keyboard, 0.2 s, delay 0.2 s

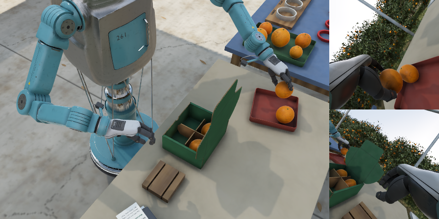R -55 808 572, 58 82 1, 80 -56 -22, 20, tips 15 30 124, 24 64 125, 6 64 125. L 502 883 903, 47 84 -29, -39 49 78, 42, tips 15 -6 124, 15 -83 126, 6 -44 67. Base. Camera 1812, 0 75 66, 100 -1 0

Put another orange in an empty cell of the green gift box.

R> x1 L> a46 r16 s8 i1 e1 j1 x15 middle 0 0 -1
